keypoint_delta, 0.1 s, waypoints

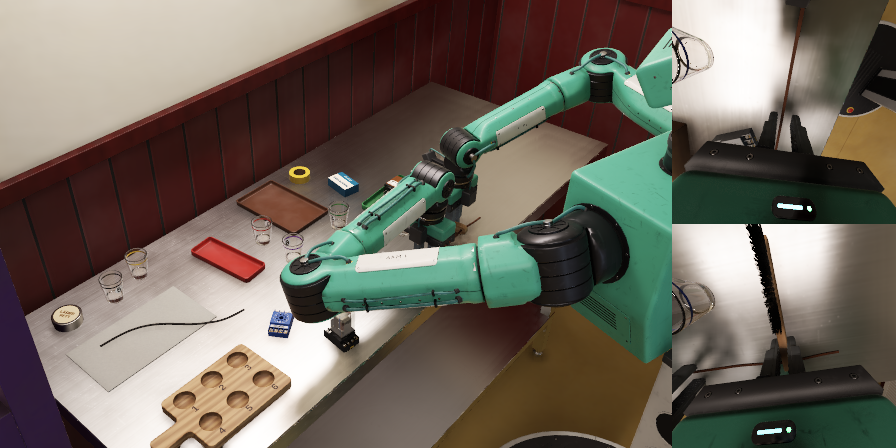R 269 1025 1362, 0 100 0, 65 0 76, 11. L 190 1023 1225, 0 100 -1, 75 0 -67, 20. Base. Camera 1038, 0 60 80, 100 0 0

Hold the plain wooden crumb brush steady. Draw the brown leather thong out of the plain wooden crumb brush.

R500500501507499507494499491 L501502500498501500498501500 B500500500
